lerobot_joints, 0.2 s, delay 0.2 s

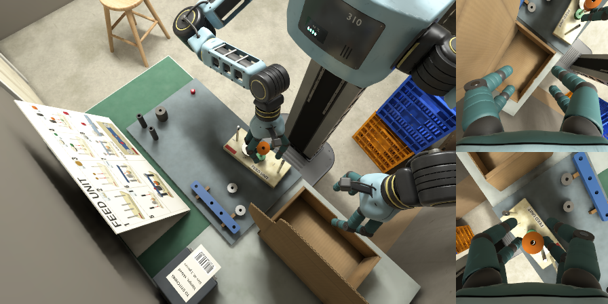R joints 60 18 -73 115 -124 90 -60, 378 64 122, 18 29 -94, 85 -53 0, 43, tips 19 -30 131, 19 30 131, -19 24 134, -19 -23 132. L joints 95 85 -79 125 -77 89 -103, 395 291 247, 14 -20 -97, -81 -58 0, 58, tips 19 37 131, 19 -37 131, -19 -38 131, -19 38 131. Torso joints 740. Base. Camera 673 217 847, -28 -28 -92, -73 69 1
{"right_j1.pos": 60.3, "right_j2.pos": 18.1, "right_j3.pos": -73.3, "right_j4.pos": 115.5, "right_j5.pos": -124.0, "right_j6.pos": 89.8, "right_j7.pos": -60.1, "right_grip.pos": 39, "right_thumb_x.pos": 18.6, "right_thumb_y.pos": -30.0, "right_thumb_z.pos": 131.3, "right_index_x.pos": 18.6, "right_index_y.pos": 29.7, "right_index_z.pos": 131.4, "right_middle_x.pos": -18.6, "right_middle_y.pos": 24.4, "right_middle_z.pos": 133.8, "right_ring_x.pos": -18.6, "right_ring_y.pos": -23.2, "right_ring_z.pos": 131.7, "left_j1.pos": 95.3, "left_j2.pos": 84.9, "left_j3.pos": -78.7, "left_j4.pos": 124.9, "left_j5.pos": -76.8, "left_j6.pos": 89.4, "left_j7.pos": -103.0, "left_grip.pos": 52, "left_thumb_x.pos": 18.6, "left_thumb_y.pos": 37.3, "left_thumb_z.pos": 131.4, "left_index_x.pos": 18.6, "left_index_y.pos": -37.2, "left_index_z.pos": 130.9, "left_middle_x.pos": -18.6, "left_middle_y.pos": -37.8, "left_middle_z.pos": 131.0, "left_ring_x.pos": -18.6, "left_ring_y.pos": 37.8, "left_ring_z.pos": 131.2, "t1.pos": 740.4, "forward.pos": 0.0, "left.pos": 0.0, "turn_left.pos": 0.0}

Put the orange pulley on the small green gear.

{"right_j1.pos": 60.9, "right_j2.pos": 20.5, "right_j3.pos": -71.6, "right_j4.pos": 120.1, "right_j5.pos": -122.1, "right_j6.pos": 92.0, "right_j7.pos": -58.6, "right_grip.pos": 39, "right_thumb_x.pos": 18.6, "right_thumb_y.pos": -30.2, "right_thumb_z.pos": 131.3, "right_index_x.pos": 18.6, "right_index_y.pos": 30.0, "right_index_z.pos": 131.4, "right_middle_x.pos": -18.6, "right_middle_y.pos": 12.5, "right_middle_z.pos": 129.7, "right_ring_x.pos": -18.6, "right_ring_y.pos": -16.0, "right_ring_z.pos": 129.7, "left_j1.pos": 95.3, "left_j2.pos": 85.0, "left_j3.pos": -78.7, "left_j4.pos": 125.0, "left_j5.pos": -76.8, "left_j6.pos": 89.4, "left_j7.pos": -102.9, "left_grip.pos": 53, "left_thumb_x.pos": 18.6, "left_thumb_y.pos": 37.4, "left_thumb_z.pos": 130.9, "left_index_x.pos": 18.6, "left_index_y.pos": -37.7, "left_index_z.pos": 130.7, "left_middle_x.pos": -18.6, "left_middle_y.pos": -37.2, "left_middle_z.pos": 131.0, "left_ring_x.pos": -18.6, "left_ring_y.pos": 37.8, "left_ring_z.pos": 131.2, "t1.pos": 740.4, "forward.pos": 0.1, "left.pos": 0.0, "turn_left.pos": 0.0}
